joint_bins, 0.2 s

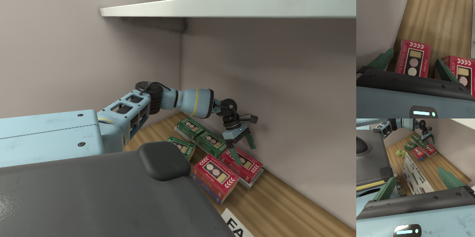R joints 90 72 -1 131 -40 86 4, 247 -234 490, 22 78 -58, 96 -26 1, 110. L joints 101 54 -93 82 -56 56 -68, 564 253 100, 11 -65 -75, -98 -17 1, 110. Torso joints 450. Base. Head 59 37. Camera 132 75 559, 41 69 -60, 86 -51 0

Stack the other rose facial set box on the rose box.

126 128 129 128 128 128 128 255 122 124 122 122 131 123 119 255 129 128 128 128 128 128
